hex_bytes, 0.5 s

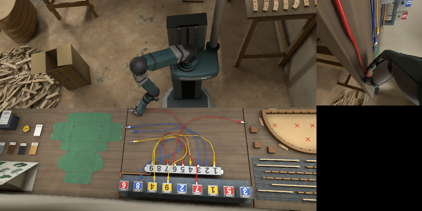R -369 1377 529, -72 67 16, -28 -7 -96, 10, tips 11 30 124, 15 66 125, 6 44 74. Base. Camera 1388, -13 92 37, 99 14 0

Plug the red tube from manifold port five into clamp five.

8507F3845800800800FFF7F48437FD80C7C7809800800800800800800
